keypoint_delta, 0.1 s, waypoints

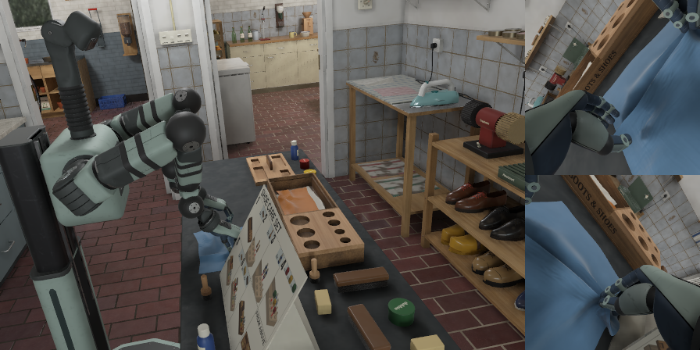R -144 692 1076, 0 100 0, 99 -1 17, 0, tips 14 36 105, 19 45 106, 2 40 104, -10 38 102. L -194 695 1244, 8 100 1, -98 8 -16, 29, tips 13 -18 104, 17 -61 105, 3 -59 105, -10 -60 102. Base. Camera 728, -3 39 92, 100 8 0

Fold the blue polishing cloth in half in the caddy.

R501501501497499500497499499t504534480i496477488m502493496r500501500 L508499502504499500495500498t500495499i500503499m500501499r500500500 B500500500
